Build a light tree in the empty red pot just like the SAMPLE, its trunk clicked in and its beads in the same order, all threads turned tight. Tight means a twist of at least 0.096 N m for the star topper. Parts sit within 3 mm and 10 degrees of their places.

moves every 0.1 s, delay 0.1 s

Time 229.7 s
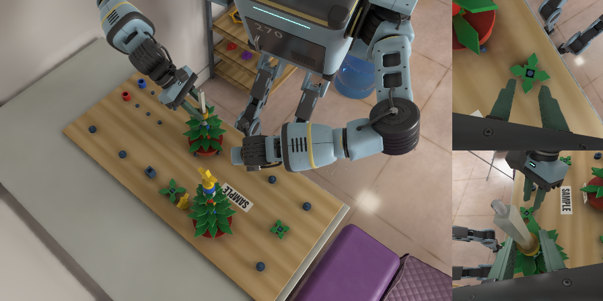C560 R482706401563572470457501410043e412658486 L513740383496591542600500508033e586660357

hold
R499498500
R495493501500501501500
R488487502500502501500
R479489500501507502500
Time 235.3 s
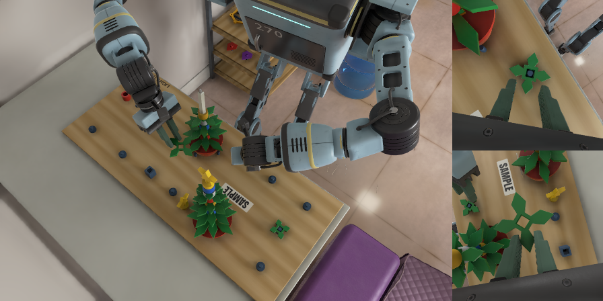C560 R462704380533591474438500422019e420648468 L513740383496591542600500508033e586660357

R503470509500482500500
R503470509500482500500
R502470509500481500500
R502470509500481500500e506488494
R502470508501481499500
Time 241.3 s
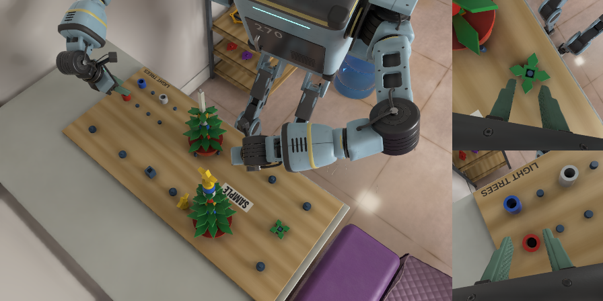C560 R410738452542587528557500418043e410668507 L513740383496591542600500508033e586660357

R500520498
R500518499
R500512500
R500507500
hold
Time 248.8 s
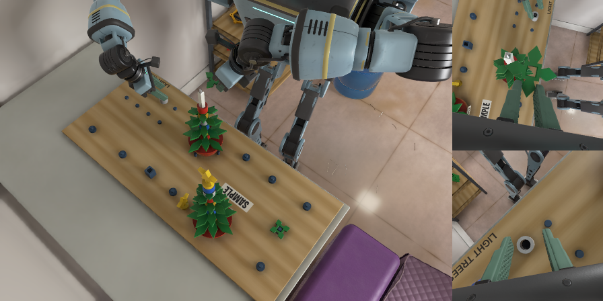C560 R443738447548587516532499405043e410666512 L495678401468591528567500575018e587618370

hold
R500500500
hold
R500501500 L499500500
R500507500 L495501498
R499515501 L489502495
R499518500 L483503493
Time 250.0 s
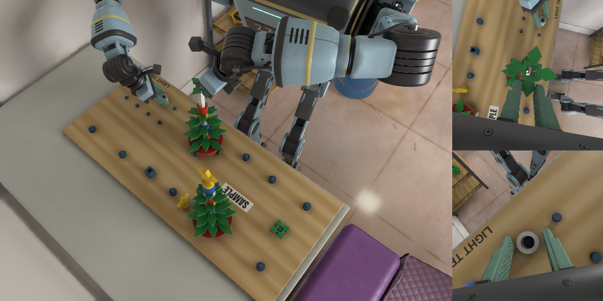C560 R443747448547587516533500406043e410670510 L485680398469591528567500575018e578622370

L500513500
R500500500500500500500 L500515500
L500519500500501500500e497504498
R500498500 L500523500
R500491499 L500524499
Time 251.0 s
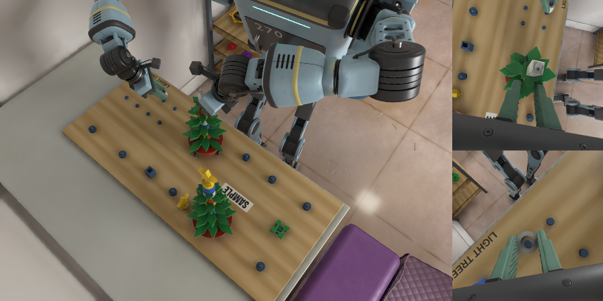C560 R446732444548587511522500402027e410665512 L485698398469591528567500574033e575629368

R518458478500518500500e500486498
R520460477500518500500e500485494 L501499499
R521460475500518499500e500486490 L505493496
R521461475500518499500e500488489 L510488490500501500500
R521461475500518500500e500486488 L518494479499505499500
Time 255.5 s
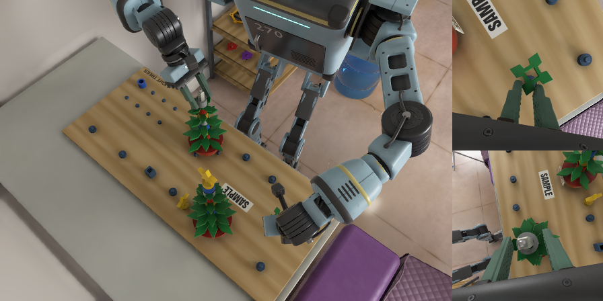C560 R481692401538587468435500424043e416642482 L530731332498595531600500507017e593658356

R490488510499497500500 L477463534500500500500e497473503
R482494519499492499500 L475465536
R475504527498486497500 L475467536
R471513531498482497500 L473467536
R469520532498481497500 L473468537e485482506
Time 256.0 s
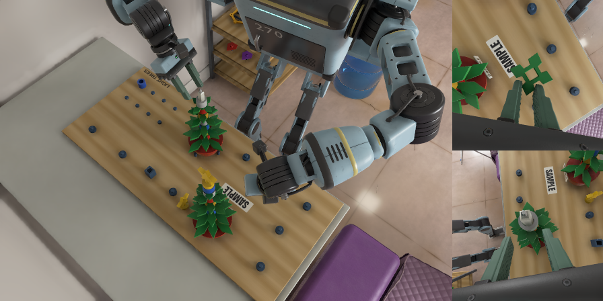C560 R472690410545585472447500415043e412649496 L518712350498595530600500507017e590646358

R471524530499481497500 L474470536e483479508
R472526530499481497500 L474470536
R472527530499481497500 L473470537501501500500
R471527530499481496500 L472470537
R472527530500481496500e500510516 L472471537
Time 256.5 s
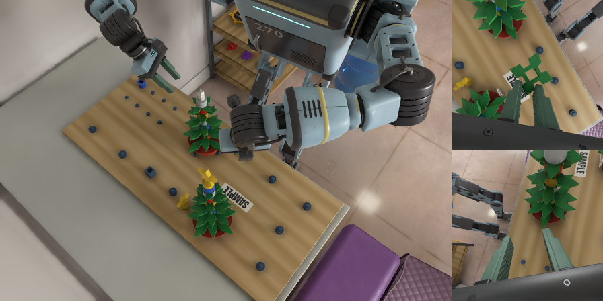C560 R455705428558581490483500402043e410659510 L502694372498595531600500506017e579636363

R472528530500481497500e501508512 L472470536e475481516
R472528530500481497500e501509508 L474470534
R472528531500481497500e501509506 L476472531
R473529531500481497500e500508503 L481480524
R473529531501481497500 L487486516
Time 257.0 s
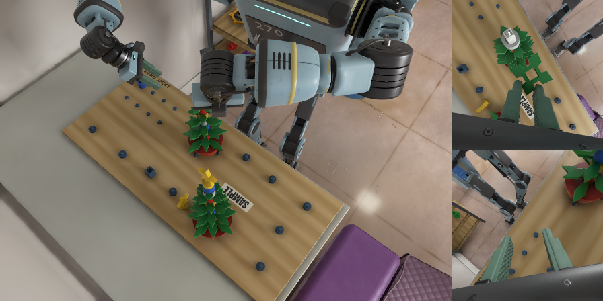C560 R442718443563577509514500401043e411664515 L490681388498595531600500506017e567628372

R472527530501481497500 L494491507
R472527531501481497500 L498496502
R474527531501481497500
R476525529501482498500
R481520523501486498500
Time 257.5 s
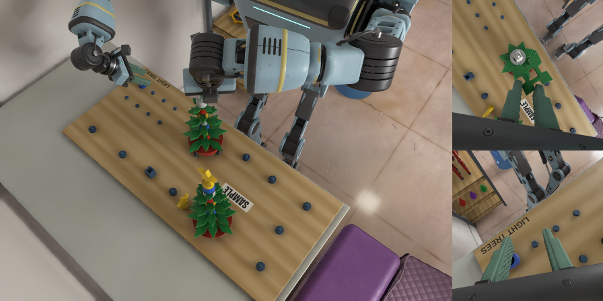C560 R427733460560573532547500412043e411668514 L487678391498595531600500506017e565627373

R487513516501491499500
R493507508
R498502503500498500500
hold
hold
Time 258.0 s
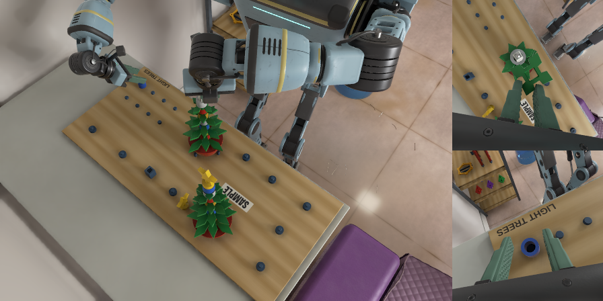C560 R422738466557572539557499418043e411670513 L487678391498595531600500506017e565627373

R500508500500501501500 L494501506
R500516500e500501496 L488503511500499500500
R499519501 L485504513
R499517500 L487505511500499500500
R501512500 L492508506
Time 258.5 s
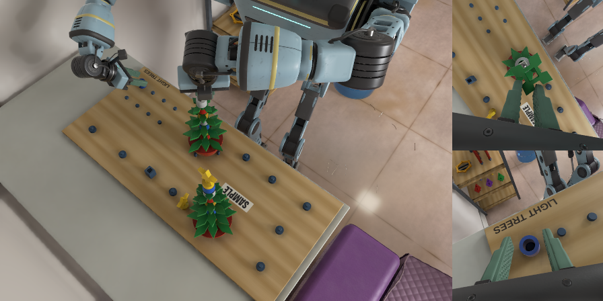C560 R422744466557572539556500417043e411671511 L482679395498595531600500507017e560628376

R501506500 L497511502
R500502500 L500513500
R500501500500500500473 L500514500
R500500500 L500514500
L500514500
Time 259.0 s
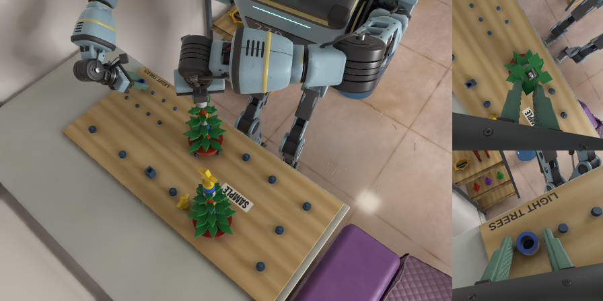C560 R422747466557572539556500417034e411672510 L481685396498595531600500508017e559631375

L501513500e500504498
R500498500 L500512500500500500515e500503499
R500491500 L500508500e501502499
R501482499500501500500
R505473495500504500500
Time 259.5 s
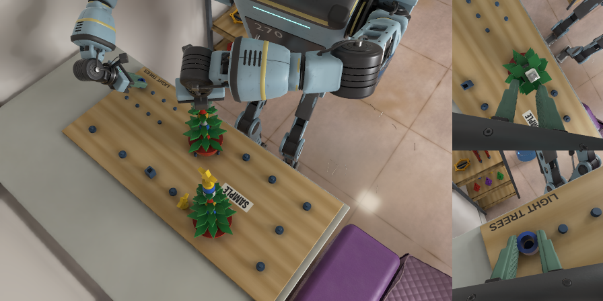C560 R423743466557572539556500417027e411670512 L481691396498595531600500508032e559633374

R511468490500508500500 L500499499
R517464482500512500500 L501492495
R522461476500515500500 L503487489501498500500
R526461472501516500500 L513491480503494501500
R527464470501516499500e500489499 L524500474505489501500e533502482
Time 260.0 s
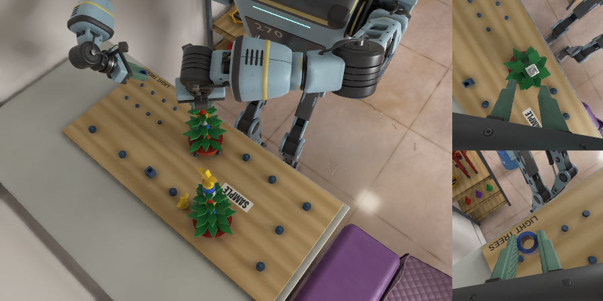C560 R432724456564573525536501407027e411666516 L483687392496595532599500512032e562632372

R528465468500516499500 L533510471507486501500e543505478
R528465468500516500500 L536516473508485502500e550508478
R528466468500516500500 L538520475507484503500
R528467468499516500500 L538519476507484503500
R528468468499516499500 L539520477507485503500
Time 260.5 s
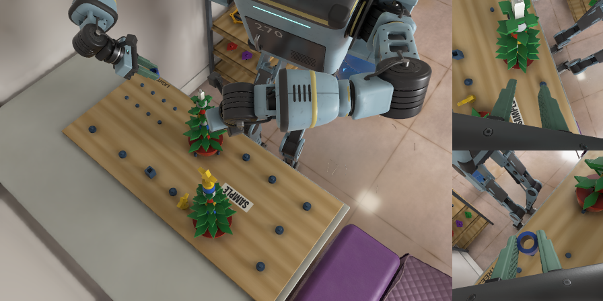C560 R447705439568573505508500400027e410660513 L502696378482589541592501539032e588638361

R528467467500516499500 L539520477507485503500
R528467467500516500500 L538518479506485503500e550515496
R528467467500516500500 L536516481506486503500e548511501
R527467468500516500500e500483483 L528511486504490503500
R527468468500515500500e502481482 L519508491503493502500
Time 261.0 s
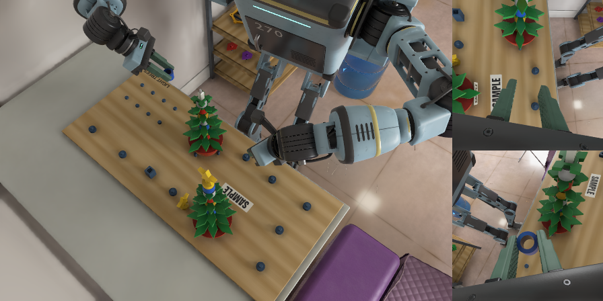C560 R462688421567573485478501402027e410654505 L521705367466583545579500561032e614645359

R525467469499515500500e503480483 L508502495
R523472473500514499500e504482482 L503503498
R517477479500511499500e504485485
R511484486500507500500
R506493493500504500500
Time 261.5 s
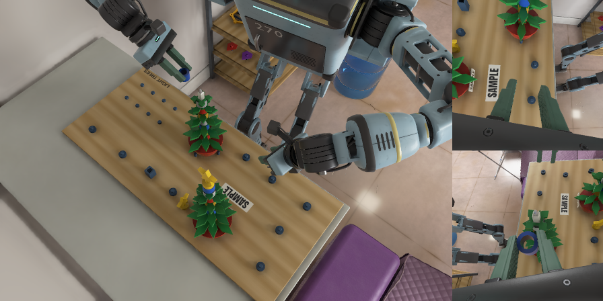C560 R473674408563572471458500409027e412645496 L523705366464582544578500563032e617646359

hold
hold
hold
hold
R504500496
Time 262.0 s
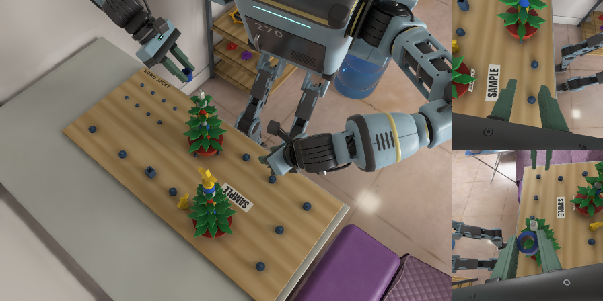C560 R473673408562572470457500410027e412645496 L523705366464582544578500563032e617646359

R509501492
R514502488
R516502487
R515501489
R511502492499500500500
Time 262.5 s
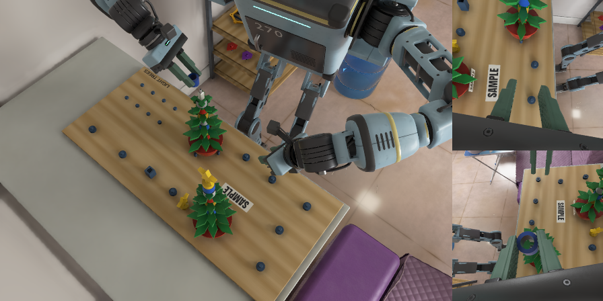C560 R479674403562572470457500410027e414644489 L523705366464582544578500563032e617646359

R506505495
R502510499
R500512500
R499512500
R500512500
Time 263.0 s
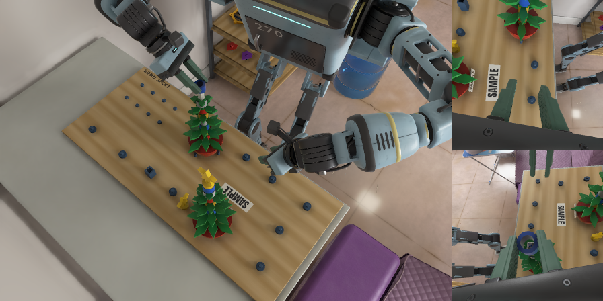C560 R482678401562572470457499410027e413646487 L523705366464582544578500563032e617646359

R500513500
R500512500e500501500
R500510500
R500506500
hold
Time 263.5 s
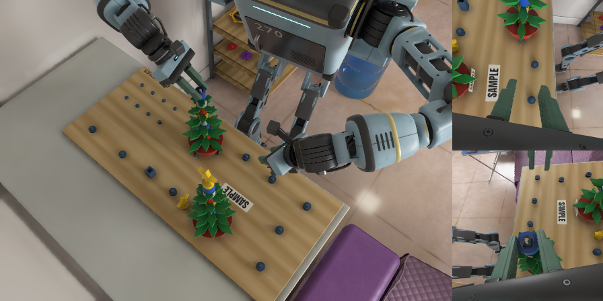C560 R482684401562572470457499410027e413647487 L523705366464582544578500563032e617646359

hold
hold
R500500500
R500500500500500500516
hold
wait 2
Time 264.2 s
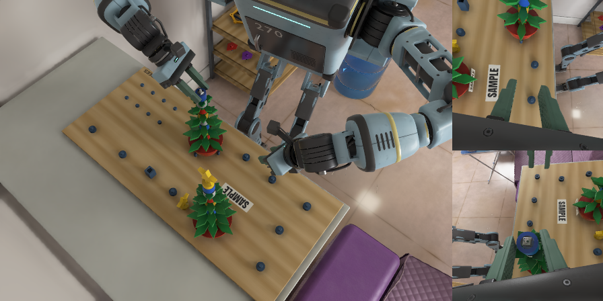C560 R481685401562572470457499410043e413647487 L523705366464582544578500563032e617646359

R499499500
R495492502
R488485502
R475483496501501502500
R464486487503502504520
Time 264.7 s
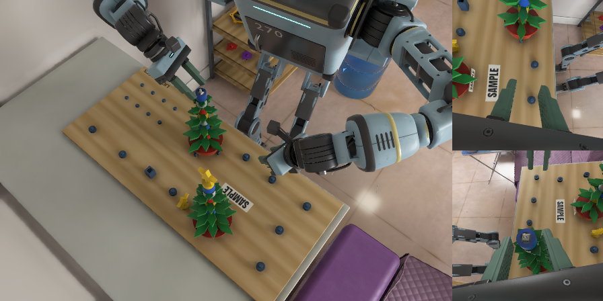C560 R474679400561574470456499410043e413646489 L523705366464582544578500563032e617646359

R465499473503502505500
R473514461503502506500e509497469
R483527456503502506500e512501461
R491532455503502506500e515504457
R496537457503502506500
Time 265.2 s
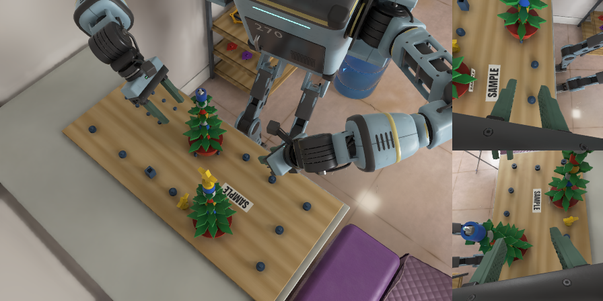C560 R463687382553580472453501412063e418646473 L523706366464582544578500563032e617646359

R499538459502502506500
R501543461503503506500
R503543462503503506500
R505544464503503506500
R506545466502502506500
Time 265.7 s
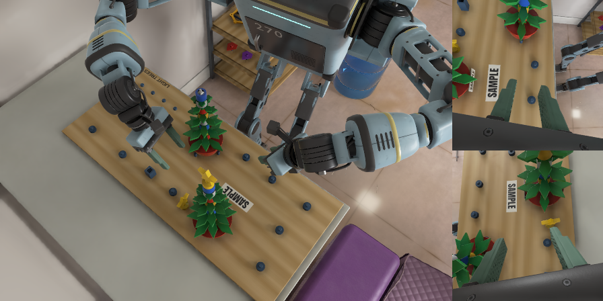C560 R463708361544587475449501414063e429654451 L523705366464582544578500563032e617646359

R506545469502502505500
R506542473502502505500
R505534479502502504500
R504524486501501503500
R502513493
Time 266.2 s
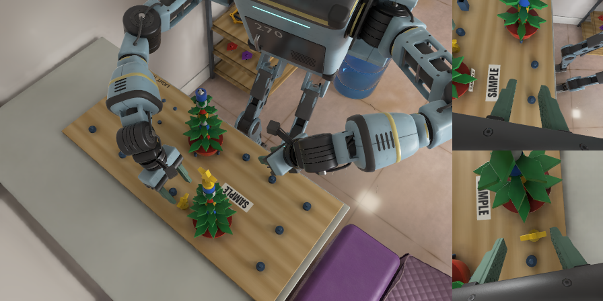C560 R466727349537590478447501415063e444665437 L523705366464582544578500563032e617646359

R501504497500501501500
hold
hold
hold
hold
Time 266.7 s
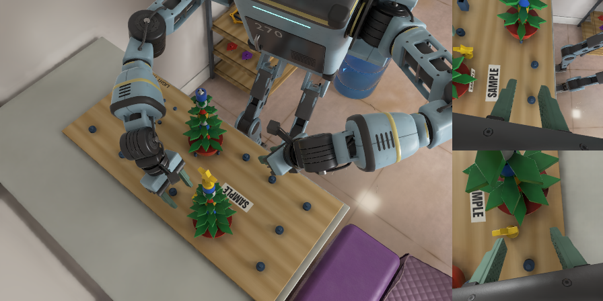C560 R466728348536591478446500416063e445666436 L523705366464582544578500563032e617646359

hold
R501502504498499497500
R502504509496499494478
R502507513494499489500e476508519
R504510515492498486500
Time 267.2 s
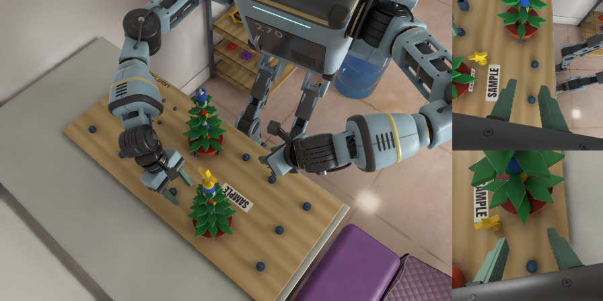C560 R467729351544586473447500415041e439667441 L523705366464582544578500563032e617646359

R504515514490498485500
R505517512490498484500
R506518510491498484500
R507517508492498485500
R506513505493499488500
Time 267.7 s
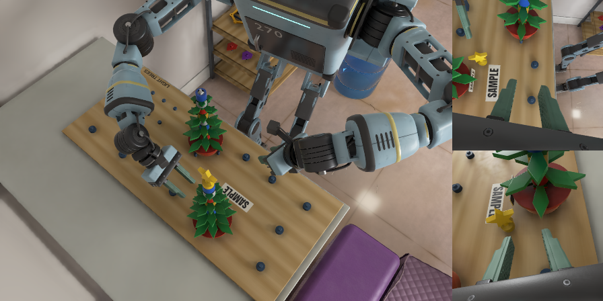C560 R470738357566565463451500413041e431683453 L523705366464582544578500563032e617646359

R505509504495499491500
R503505502
hold
hold
hold
R508500504500497500500
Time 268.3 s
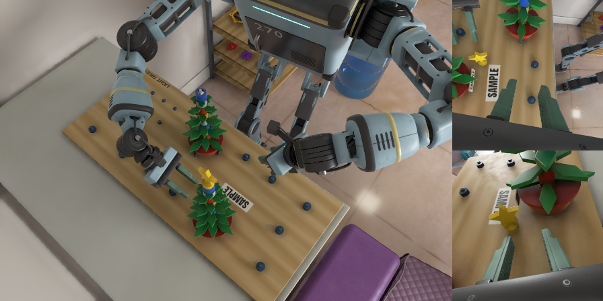C560 R471741358572557460452500412041e432688454 L523705366464582544578500563032e617646359

R516499507500494500500
R521501507500493500500
R522503505500494500500
R520507501
R517509496500499500500
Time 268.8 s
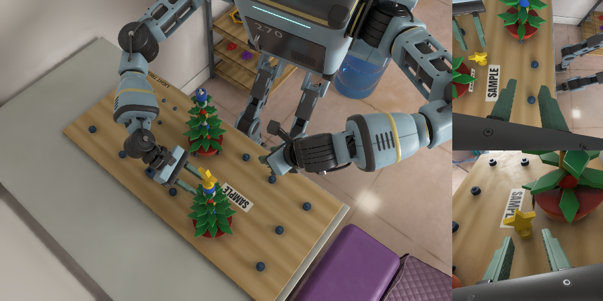C560 R481742360575557467460500408041e434690453 L523705366464582544578500563032e617646359

R514510494
R512509495
R507507497
R504504498
hold
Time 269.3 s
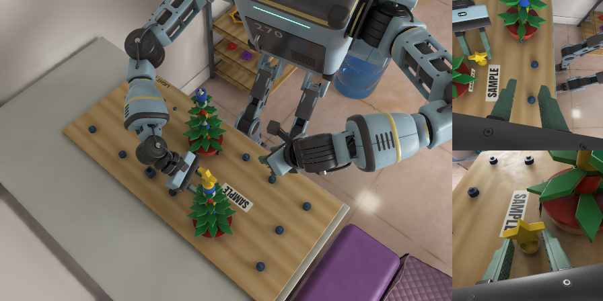C560 R486746358575557468461500408041e438692450 L523705366464582544578500563032e617646359

hold
R500500500500500500477
hold
hold
hold
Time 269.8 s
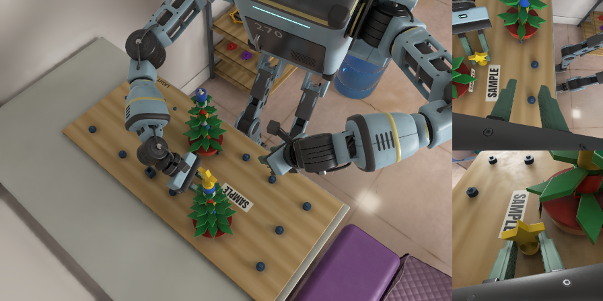C560 R487746358575557468461500408029e438692450 L523705366464582544578500563032e617646359

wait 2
R499499500
R493494503
R485489506
R478486511500498500500
R474486516500496499500
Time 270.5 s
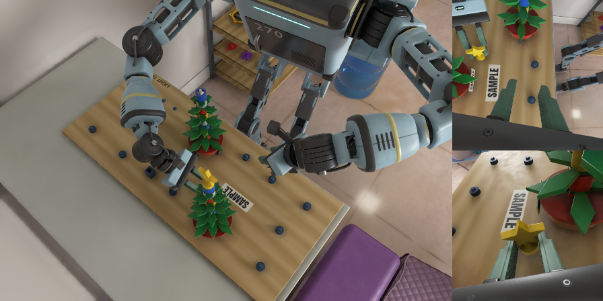C560 R481742361575558468461500408029e434690453 L523705366464582544578500563032e617646359

R466486522500494499500
R461487529500492500500e482490518
R459491535500491500500e481490521
R460496539500491500500e483493522
R462502541500491500500
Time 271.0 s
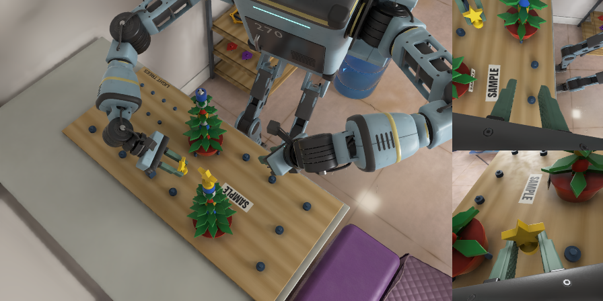C560 R461737377579557479474500403029e424686463 L523705366464582544578500563032e617646359

R463505541500491500500
R466509542501491500500
R470508539501492500500
R476507530500494500500
R484505521500496500500
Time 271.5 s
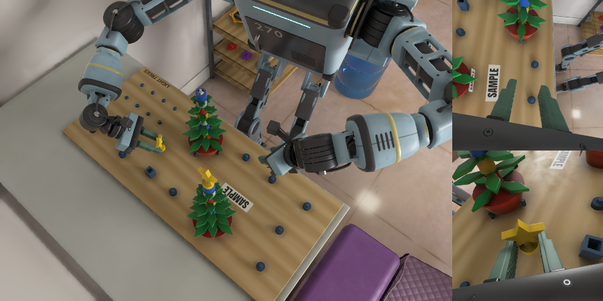C560 R443741398581557491489500401029e419686474 L523705366464582544578500563032e617646359

R493502511
hold
R500500500
hold
R500501499
R500507499
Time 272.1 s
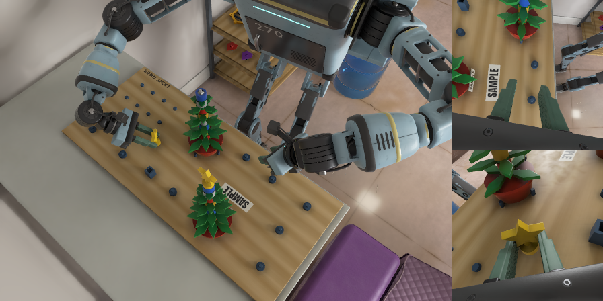C560 R442741400581558492490500401029e419686475 L523705366464582544578500563032e617646359

R500512500500499500500
R499513500
R499509499500500500533
R500505500
hold
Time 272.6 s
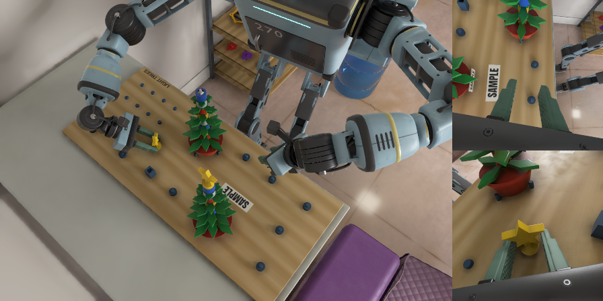C560 R442746400582557492491500400052e421689473 L523705366464582544578500563032e617646359

hold
R499499500
R493493500
R487485500
R485481501500503502500
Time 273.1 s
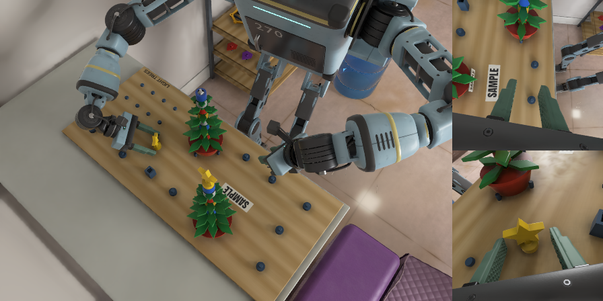C560 R439743400582557492490500400062e420688473 L523705366464582544578500563032e617646359

R486482501501507504500e489484514
R490486500502511507500e487482522
R495491499502514508500e487484526
R497493500502516509500
R496493500503516510500
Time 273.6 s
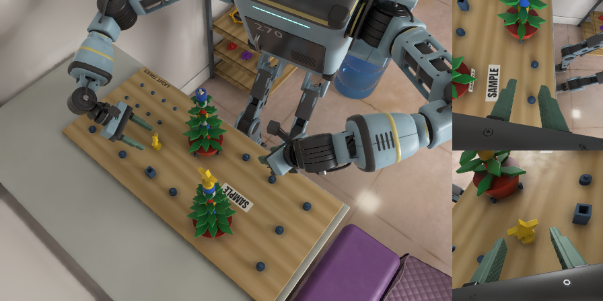C560 R434737400570567478470501405062e414679485 L523705366464582544578500563032e617646359

R496492499504516510500
R497493499504516509500
R497494500505516508500
R497493500505516508500
R498492500506516508500
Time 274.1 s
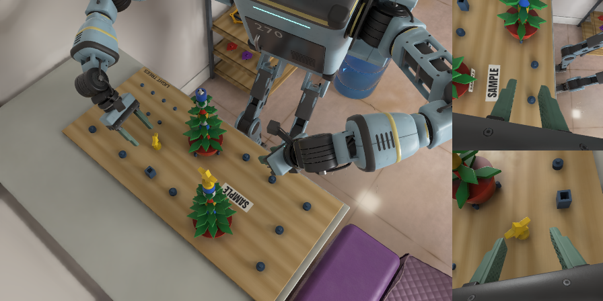C560 R433733400550580466443501418062e411671494 L523705366464582544578500563032e617646359

R499493500507516508500
R500493500507516508500
R501493499507516508500
R501494499508517507500
R502495500509517506500
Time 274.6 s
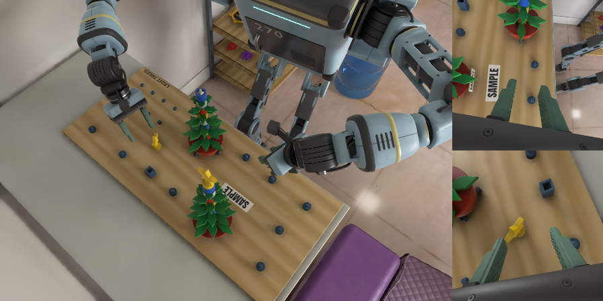C560 R433729400527590465421500439062e410664495 L523705366464582544578500563032e617646359

R504495500509516505500e502485488
R505496499509516505472
R506498499509516505500
R506501500510517504500
R506501500510516503500
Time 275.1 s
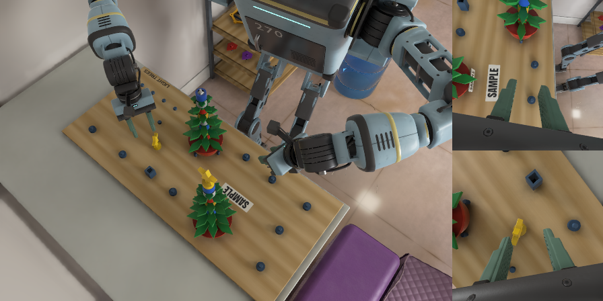C560 R435728400510597476406501465034e412658487 L523705366464582544578500563032e617646359

R507502500510516503500
R507503500510516503500
R507504500510516502500
R507504500510516501500
R507504501509515500500
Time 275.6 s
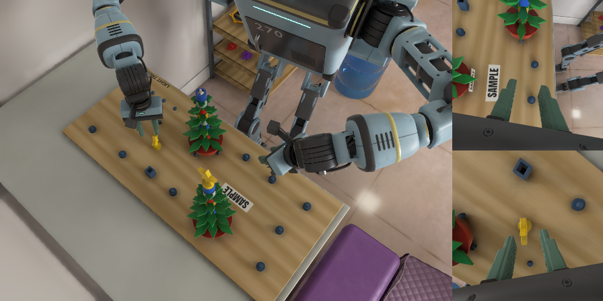C560 R439729400501600492400500495034e415656476 L523705366464582544578500563032e617646359

R505504501507511500500
R503503501505507500500
hold
R500500500501501500500
R500500500
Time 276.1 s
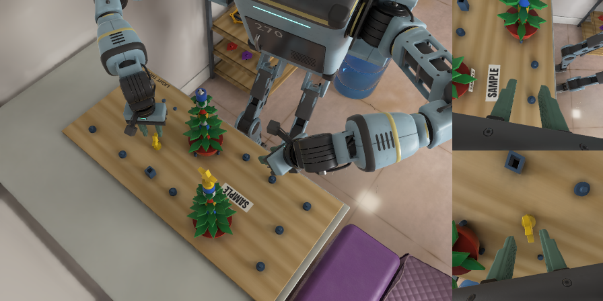C560 R440730400500600500400500507034e417656471 L523705366464582544578500563032e617646359

hold
R500501500
R500507500500501500500e501498498
R499513500499502501500e501502497
R499518499
R500521500500500500500
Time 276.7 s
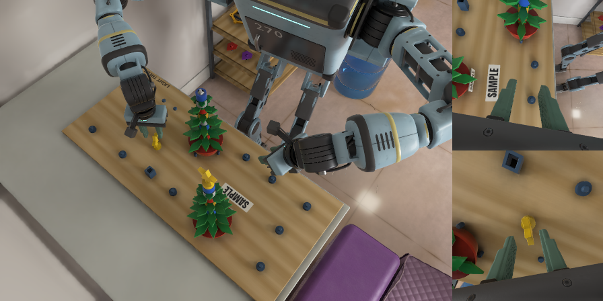C560 R440734400500600500400500509034e417657470 L523705366464582544578500563032e617646359

R500520500
R500516500
R499509500
R500505500
R500502500
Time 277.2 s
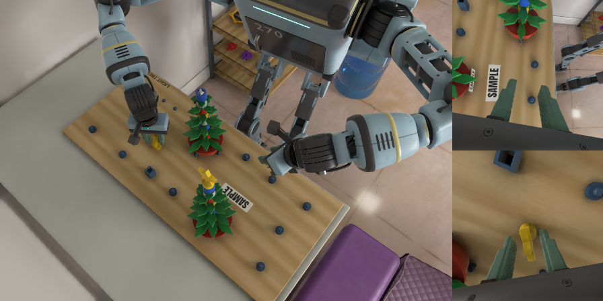C560 R440742400500600500400500508034e418661469 L523705366464582544578500563032e617646359

hold
R500500500500500500466
hold
hold
hold
